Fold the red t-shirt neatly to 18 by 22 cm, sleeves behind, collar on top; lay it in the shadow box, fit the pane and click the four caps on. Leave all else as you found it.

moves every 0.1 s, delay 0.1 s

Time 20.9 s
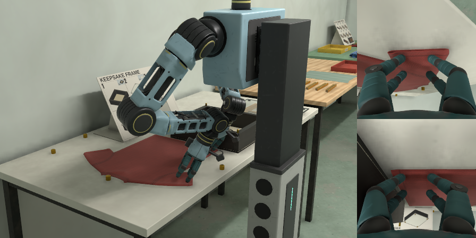C517 R530655659459586529443500418039t518472631i519528631m481527631r481473631e544567707 L506655596454588506488500401039t518528631i519472631m481473631r481527631e471590551

R499502497t500506500m500495500r500505500
R498502496t500506500i500495500m500495500r500505500 Lt500495500i500505500m500504500r500496500
R498503496t500506500i500495500m500495500r500505500 Lt500495500i500505500m500504500r500496500
R498502496t500506500i500495500m500495500r500505500 Li500501500m500504500r500496500
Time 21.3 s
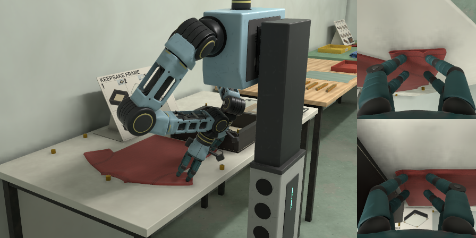C517 R529655658459586529443500418030t518478631i519524631m481522631r481478631e544568707 L506655596454588506488500401032t518523631i519475631m481478631r481522631e471590551

R498502496t501506500i500495500m500495500r500505500 L499503499t500495500i500499500m500504500r500496500
R498502496t501506500i500495500m500495500r500505500 Lt500495500i500499500m500504500r500496500
R498502496t501506500i500495500m500495500r500505500 L500502500m500504500r500496500
R498502495t500506500i500495500m500495500r500505500 L500502500t501495500m500504500r500496500
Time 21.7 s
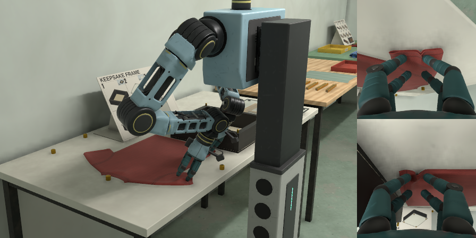C517 R529655657459586529443500418019t518484632i519519631m481515631r481485631e543568706 L506656596454588506488500401027t518518631i519474631m481483631r481517631e471590551

R498503495t500506499i500495500m500495500r500505500 Lt501495500m500504500r500496500
R498503495t500507499i500495500m500495500r500505500 Lt501495500m500504500r500496500
R498502496t501506500i500495500m500495500r500505500 L500503500t500495500m500504500r500496500
R499502496m500495500r500505500 Lt500495500m500504500r500496500
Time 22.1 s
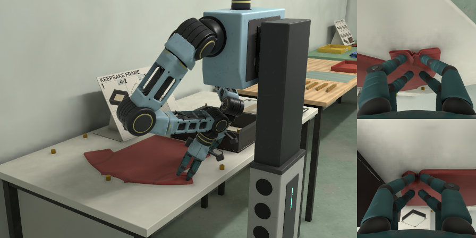C517 R528655655458586529443500418006t518491631i519513630m481510631r481490631e543569705 L506655596454588505488500401023t518514631i519474631m481487631r481513631e471590551

R499502497t501505500i500496501m500495500r500505500 Lt500495500m500504500r500496500
Rt501506500m500495500r500505500 L500502500t501495500m500504500r500496500
Rt501506500i500495500m500494500r500506500 Lt501495500m500504500r500496500
R499503499t501501499i500497500m500493499r500507499 Lt501495500m500504500r500496500
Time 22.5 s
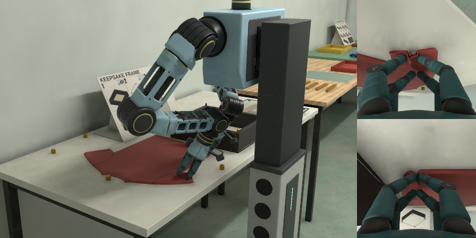C517 R528655655459586529443500418001t518494633i519511632m481507632r481493632e542569704 L506655596454588505488500401017t518508631i519475631m481492631r481508631e471590551

Rt501514493i500482491m500481490r500519490 Lt501495500m500504500r500496500
R500503499t501525485i500466478m500465475r500535475 Lt500495500m500505500r500495500
Rt501534476i500456463m500456459r500544459 Lt500495500m500505500r500495500
Rt501533476i500457464m500457460r500543460 Lm500506499r500494499
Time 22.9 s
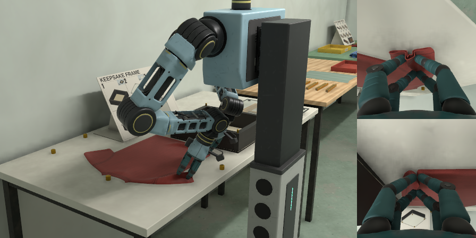C517 R527655655459586529443500418000t518494632i519509631m481505632r481495632e542569704 L506655596454588506488500401011t518502631i519475631m481493632r481507632e471590551

Lt501491495i500517496m500518491r500482491
Lt501480487i500535485m500534476r500466476
Lt501474479i500545472m500544460r500456460
Li500541473
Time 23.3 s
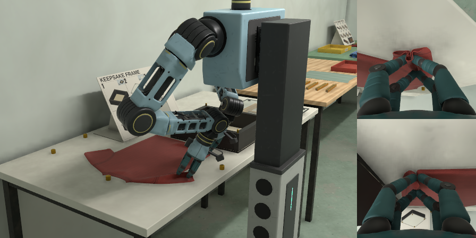C517 R527655655459586529443500418000t518494632i519509631m481504632r481496632e542569704 L506656596454588506488500401000t518497629i519481629m481496632r481505632e471590551

Lt500476481
Li500540474
R500500500499500499500 L499497500499501499500
R498497501497500496500e505494508 L497489502499503496500
R496494503496500494500 L494481504498505494500t500477483i500539477m500541464r500459464
R495491504495500493500t501532478i500459467m500459463r500541463e512487516 L491475506498507492500t500482488i500532484m500535473r500464473
R494489504494500492500t501527484i500465476m500464473r500535473e514486517 L489473508498507491500t500487492i500524490m500528481r500471481
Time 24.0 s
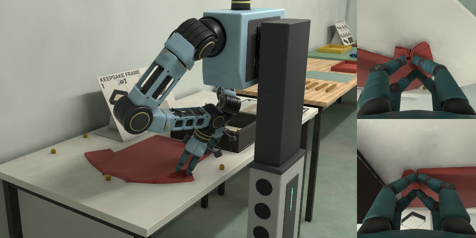C517 R526654655464590526443500418000t518494632i519509631m481504632r481495632e544567707 L504651597459591506484499401000t518497629i519481630m481495632r481505632e467587549

R493489505494500492500t501522488i500472484m500472481r500528481e515486517 L486474510498507491500t500486490i500526488m500530479r500470479
R492489506494500492500t501518490i500476487m500476485r500524485e514485516 L484475511498507491500t500488493i500521491m500526483r500473483
R491490507494500492500e513485515 L482476513498507491500
R490491508494500492500e513486513 L480477514498508491500t500490494i500519493m500524485r500475485
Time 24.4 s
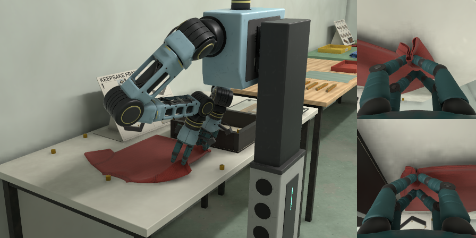C517 R524651657472594520443500418000t518494632i519510631m481505632r481495632e548562712 L500643601469595507476499403000t518497629i519481630m481495632r481505632e461580546

R489492508494500492500e513488512 L479479516497508491500
R488492509494500492500e512489510 L478481517497508491500
R488493509494500492500e511490509 L476483518497507491500m500525485
R488494510494500492500e508490507 L475485518497507490500
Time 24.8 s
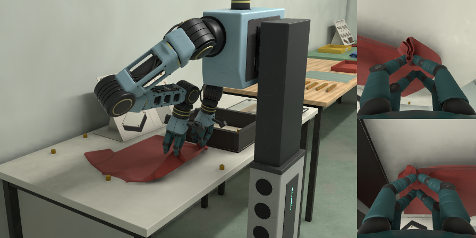C517 R521648660481597513443500418000t518494632i519510631m481505632r481495632e552559716 L493637606479598506468499405000t518498629i519481630m481495632r481505632e456572545

R487494510494500492500e505489506 L474487519497507491500
R487495510494500492500 L473490520497508491500
R486497510494500492500 L473492521497508491500
R488497509495500493500 L476494518497506492500
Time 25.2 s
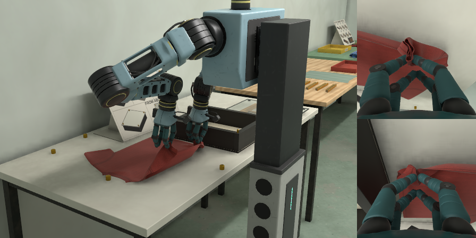C517 R516647663490599507443500418000t518494632i519510631m481505632r481495632e554555718 L484634612490599504460499408000t519498629i519481630m481495632r481505632e452566545

R492498506 L485496512498504495500
L493498506
R499499500499500499500
hold
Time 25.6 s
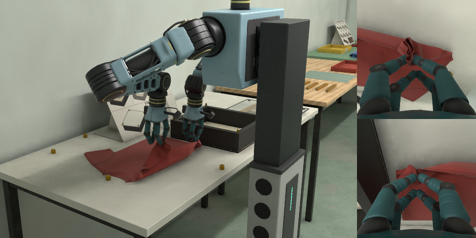C517 R514646664494600504443500418000t518494632i519510631m481505632r481495632e553554718 L480633615495600502457500410000t519498629i519481630m481495632r481505632e451565546

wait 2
R501500500
hold
R502500500
hold
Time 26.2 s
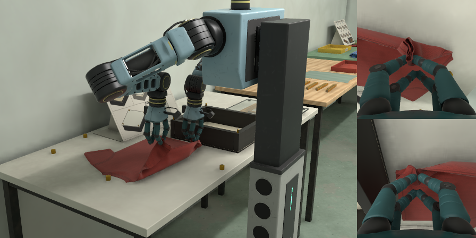C517 R514646664494600504443500418000t518494632i519510631m481505632r481495632e553554718 L480633615495600502457500410000t519498629i519481630m481495632r481505632e451565546

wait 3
R497500503499500497500 L492500505498502497500
R493499506497501495500 L483500512497505494500
R489500509495501493500 L475502518496507491500
R487501510494500492500 L473504520496507491500
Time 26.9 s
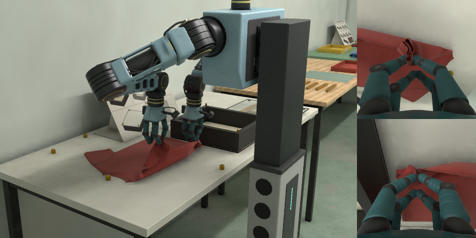C517 R514646665496600503443500418000t518494632i519510631m481505632r481495632e553553718 L479633616497600501455499411000t519498629i519481630m481495632r481505632e451564547

R487502510494500492500 L474507520496507491500
R487503510494500492500 L475508519496507491500
R488504509494500492500 L476511518495508492500
R488505509494500492500e489501494 L478514518495508492500
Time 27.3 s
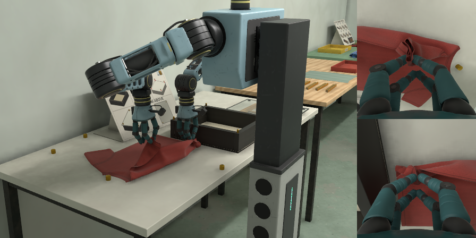C517 R510647668505600497443500418000t518494632i519510631m481505632r481495632e552553718 L470635623507600495448500414000t519498629i519481630m481495632r481505632e450564552

R489506508494500492500 L479516517495508492500
R490507508494500492500 L480518516495507492500t500487492i500524490m500529481r500471481
R491508507494500492500 L482520514495507493500t500484489i500528486m500533477r500468477
R492508506494500492500 L484522513495507493500t500481487i500532483m500536473r500464473
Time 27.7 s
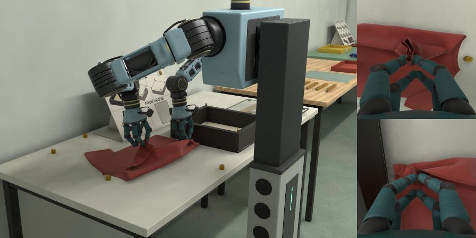C517 R506649671516598489443500418000t518494632i519510631m481505632r481495632e548554715 L462641628517598487440500420000t519497629i519481630m481495632r481505632e451566563

R492508505495500492500 L487523511494508493500t500479484i500536479m500539468r500461468
R494509505495500492500 L488524510494508493500t500477482i500539475m500542463r500459463
R495510504494500492500 L491525509494508494500t499476481i500540474m500543461r500457461
R496509503494500493500 L493524507494507494500
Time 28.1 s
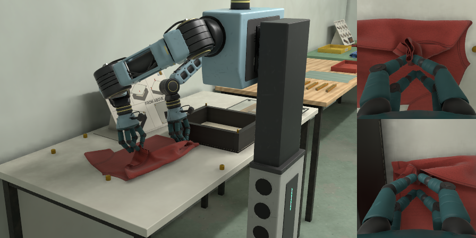C517 R503652673525595483443500418000t518494632i519510631m481505632r481495632e545557712 L458648632524595479434500425000t519497629i519481630m481495632r481504632e454570574

R498507501496500495500 L496517505496505496500
hold
L500503500
Lt500480485i500534480m500538469r500462469
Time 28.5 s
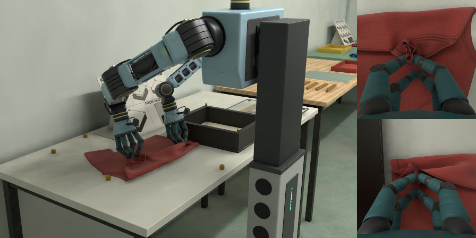C517 R502655674530593479443500418000t518494632i519510631m481505632r481495632e544560710 L456654634528592473430500429000t519497629i519481630m481495632r481504632e457571580

Lt500485490i500527487m500531478r500469478
Lt499490494i500519493m500524485r500476485
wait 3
L501499498
R501499499500500499500
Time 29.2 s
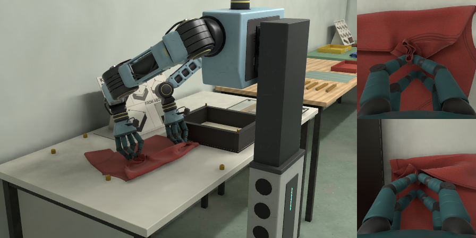C517 R502655674530593479443500418000t518494632i519510631m481505632r481495632e544560710 L456654634527593473430500429000t519498629i519481630m481495632r481505632e457571580

hold
hold
hold
R502499499498500498500 L502499497499501499500
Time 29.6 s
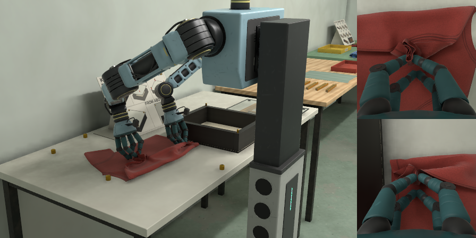C517 R502654673531593479443500418000t518494632i519510631m481505632r481495632e543560710 L456654633527593474430500429000t519498629i519481630m481495632r481505632e457571579

R503499498497500497500 L503499494497502498500
R505499498496500495500 L504499492496503497500
R505500497496500494500 L505499491496503496500
R506500497495500493500 L505499490495503496500
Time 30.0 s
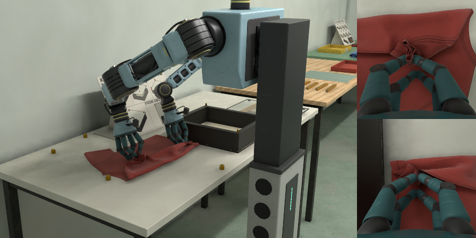C517 R503654673534591476443500418000t518494632i519510631m481505632r481495632e543561709 L457654632528591470428500430000t519498629i519481630m481495632r481505632e457572580

R505500496495500494500 L505499490495503496500
R505499497495500494500 L505499490495503496500
R505499497496500494500 L505499490496503496500
L504499493497503497500
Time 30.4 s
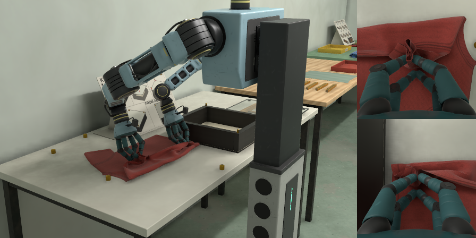C517 R504654672540587472443500418000t518494632i519510631m481505632r481495632e542563708 L458654629531589466426500432000t519498629i519481630m481495632r481505632e457572581

L503499496498502498500
R502499499499500499500
Rt500518491
hold
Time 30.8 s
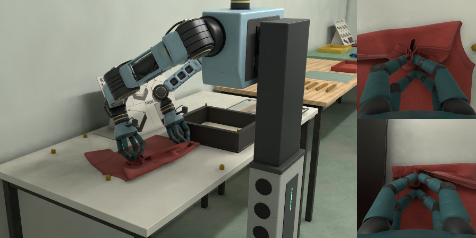C517 R505654672543585470443500418000t518494632i519510631m481505632r481495632e542564707 L459653628533587462425500434000t519498629i519481630m481495632r481505632e458572581

L501500499
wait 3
L501500499
hold
hold
R502498499501500501500 L504493497501498501500e494495493
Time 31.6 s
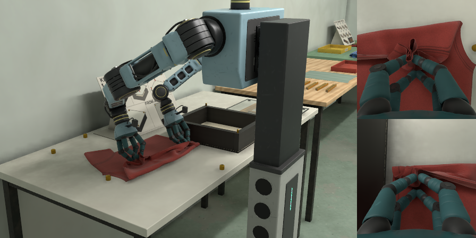C517 R506654672543585469443499418000t518494632i519510631m481505632r481495632e542564707 L459654627533587462425500434000t519498629i519481630m481495632r481505632e458572581

R504496498502500502500 L508487495502497502500e490492485
R505494497 L510482493503496502500
R506493496502499502500 L511480492503496502500t500487491i500524489m500529481r500471481
R505493496502499503500 L511479492503495502500t500484489i500528486m500533477r500468477
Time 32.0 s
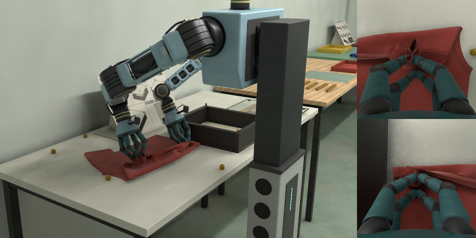C517 R507653671542586471443500418000t518494632i519510631m481505632r481495632e543562709 L461649626532588466427500431000t519498629i519481630m481495632r481505632e454570575

R505494496502500503500 L512479492503495502500t500481487i500532483m500536473r500464473
R505494496502500503500e503491506 L512479492502495502500t500479485i500535480m500539468r500461468
R506494496502500503500 L512479492502495502500t500477482i500539475m500542463r500459463
R506494495502500503500 L513481491502495503500t500476481i500540474m500543461r500457461
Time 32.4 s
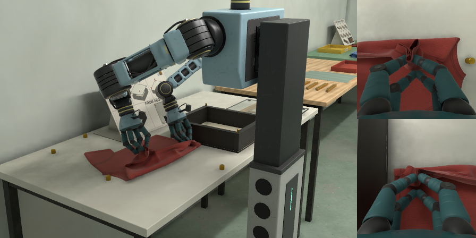C517 R508651670539588473443500418000t518494632i519510631m481505632r481495632e544560711 L465643624531590470431500428000t519498629i519482630m481495632r481505632e452568568

R507495495502500503500 L515483490503495503500
R507496495502500502500 L517485489503495503500
R507496495502500503500 L517486489503495503500
R507496495502500503500 L518487489502494503500t500477483i500538477m500541465r500460465
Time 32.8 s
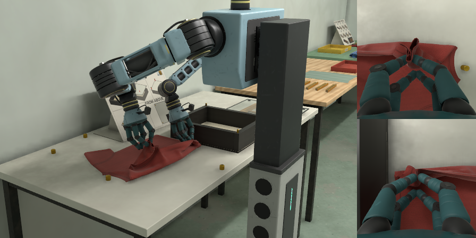C517 R509650669536590475443500418000t518494632i519510631m481505632r481495632e546558712 L469639621529592475435500424000t519497629i519482630m481495632r481504632e451566563

R507496495502500503500 L518487489502494503500t500477482i500538475m500541463r500459463
R507496495502500503500 L518487488502494503500t500476481i500540474m500543461r500458461
R507496495502500503500 L518487488503495503500t500478484i500537478m500540466r500460466
R507496495502500503500 L518488488503495503500i500536479m500539467r500461467
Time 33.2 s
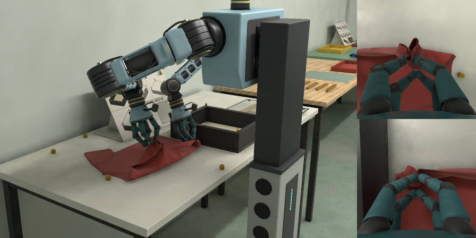C517 R511649667533592477443500418000t518494632i519510631m481505632r481495632e548556714 L475634618527594480440500420000t519497629i519482630m481495632r481504632e450565555

R507497495502500502500 L517490488503495503500t500483489i500529485m500534475r500466475
R506498495502500503500 L517496487502495503500i500528486m500533476r500467476
R507500495502500503500 L516502486502495503500t500489493i500520492m500526484r500475484
R507501496502500503500 L516507485502495503500t500490494i500518493m500524485r500476485e502499487
